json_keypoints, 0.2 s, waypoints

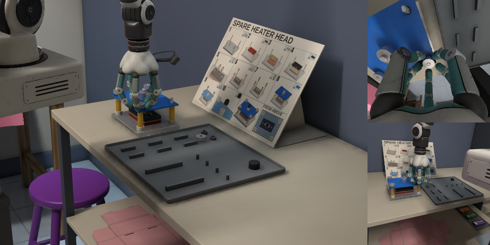R 493 139 94, 0 0 -100, -100 -9 0, 35, tips 0 -26 146, 24 -8 147, 14 20 147, -15 21 146, -24 -7 147. Base. Camera -484 -1125 645, 63 69 -36, 74 -67 1
{"arm": {"points": [493.0, 139.0, 214.5, 520.0, 141.4, 94.5, 465.6, 136.6, 94.5], "thumb": [0.0, -25.7, 146.2], "index": [24.4, -8.0, 146.6], "middle": [14.5, 20.2, 146.6], "ring": [-14.8, 20.5, 146.3], "little": [-23.8, -7.3, 146.7]}, "base": [0.0, 0.0, 0.000]}

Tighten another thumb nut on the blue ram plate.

{"arm": {"points": [492.6, 138.6, 214.6, 516.2, 139.8, 94.5, 468.5, 137.2, 94.6], "thumb": [0.0, -21.7, 146.2], "index": [19.4, -6.0, 146.6], "middle": [11.5, 16.2, 146.6], "ring": [-11.8, 16.5, 146.3], "little": [-18.8, -6.3, 146.7]}, "base": [0.0, 0.1, 0.000]}
